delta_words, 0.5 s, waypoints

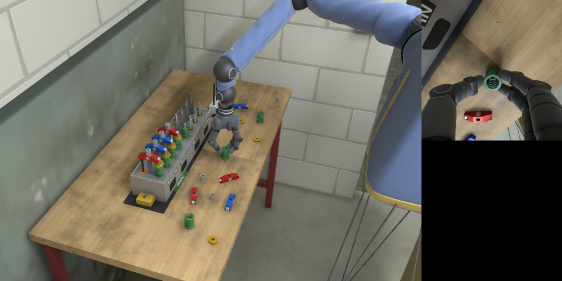R 63 1114 1448, 0 100 -1, 95 0 32, 25, tips 0 -25 176, 15 23 178, -15 23 178. Base. Camera 1162, 0 60 80, 100 0 0

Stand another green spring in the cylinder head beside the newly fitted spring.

R left 104 up 152 away 54 close 15t500508498i500493498m500494498 B500500500
